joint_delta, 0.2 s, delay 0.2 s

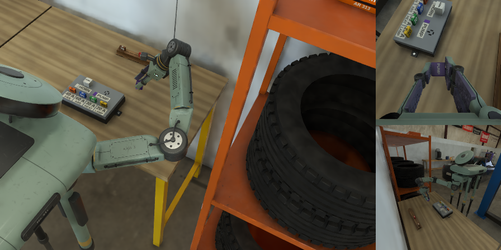R joints 61 95 -75 92 131 -95 108, 692 -9 114, -20 55 -81, 94 34 0, 27. Torso joints 618. Base. Camera -201 -571 1234, 57 21 -80, 45 -89 9

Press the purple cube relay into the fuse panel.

R541534526670514649715473 T501 B500500500
